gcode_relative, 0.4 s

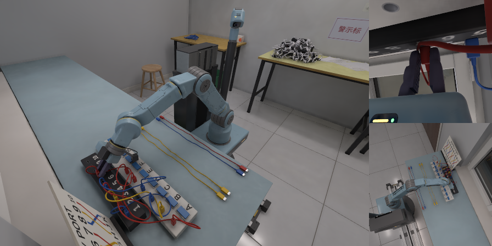R 18 -717 53, -1 -71 -71, 100 0 -1, 15. Base. Camera 478 -781 555, -55 58 -60, 72 70 2

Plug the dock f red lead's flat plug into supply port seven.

G91 G1 X0.0 Y0.0 Z1.0 A-0.2 B-0.1 C0.0 S24.8
